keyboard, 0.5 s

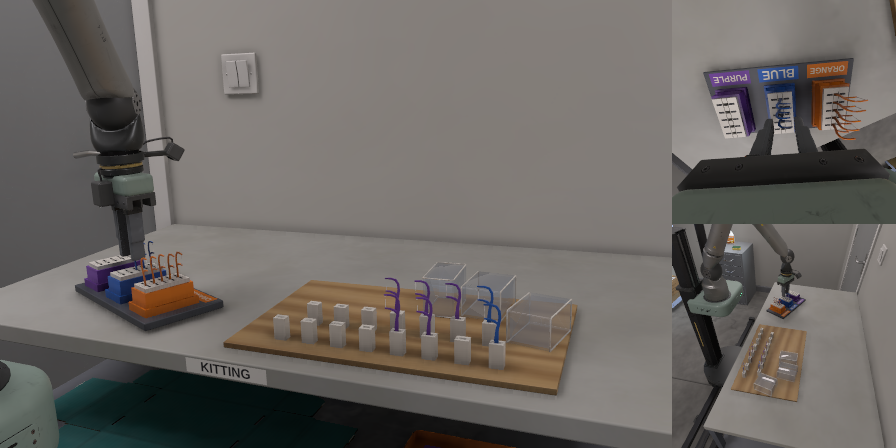R -330 270 1021, 1 100 -1, 66 -1 -75, 29. Base. Camera 359, -1 23 97, 100 5 0

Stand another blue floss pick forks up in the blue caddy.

> d5 r31 s2
